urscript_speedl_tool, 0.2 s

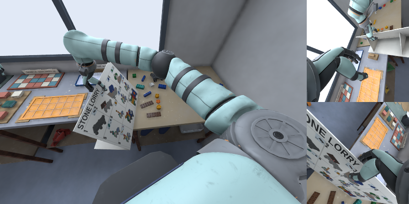R -233 368 335, 50 87 -2, -87 50 3, 31, tips 13 17 105, 17 64 104, 4 59 105. L -482 217 238, 0 100 0, -54 0 -84, 41, tips 13 -12 105, 20 -66 106, 6 -66 106. Base. Head -28 49. Camera 603, 3 80 60, 100 -4 0

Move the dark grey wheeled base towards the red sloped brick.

speedl(in_tool([0.001, -0.001, -0.002, 0.00, 0.00, 0.00]), a=5) # right
rq_move(155) # right
set_thumb([0.000, 0.000, 0.000]) # right
set_index([0.000, 0.001, 0.002]) # right
set_middle([0.001, 0.007, 0.000]) # right
speedl(in_tool([0.000, 0.000, 0.000, 0.00, 0.00, 0.00]), a=5) # left
rq_move(125) # left
set_thumb([0.000, 0.000, 0.000]) # left
set_index([0.000, 0.000, 0.000]) # left
set_middle([0.000, 0.000, 0.000]) # left
set_base([0.000, 0.000, 0.00])
set_head([0.00, 0.00])
